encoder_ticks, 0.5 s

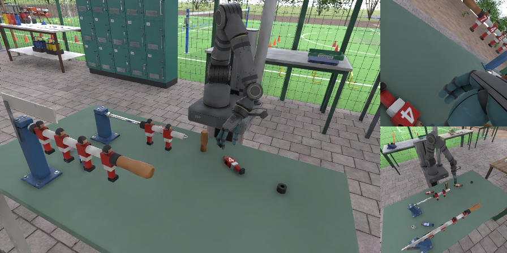R joints -20 14 29 136 106 -47 -40, 359 178 83, 8 4 -100, 86 -50 5, 46, tips 12 10 105, 18 68 105, 3 69 105. Torso joints 540. Base. Camera 1080 378 560, -78 -40 -48, -47 88 3
1815,2206,2377,3595,3255,1516,1595,46,12,10,105,18,68,105,3,69,105,540,0,0,2048

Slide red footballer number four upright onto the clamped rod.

1777,2373,2336,3520,3100,1535,1779,46,12,10,105,18,68,105,3,69,105,540,0,0,2048
